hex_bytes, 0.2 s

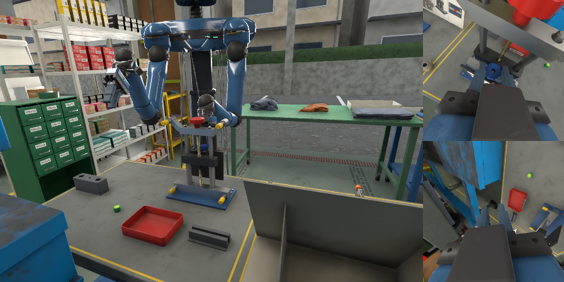R -367 108 815, -10 68 -72, 10 73 68, 22. L -43 292 850, -5 61 -79, -100 -2 6, 34. Base. Camera 1231, -1 31 95, 100 4 0

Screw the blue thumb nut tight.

800800800800800800C458017F98004E3807AA9FFF800800800
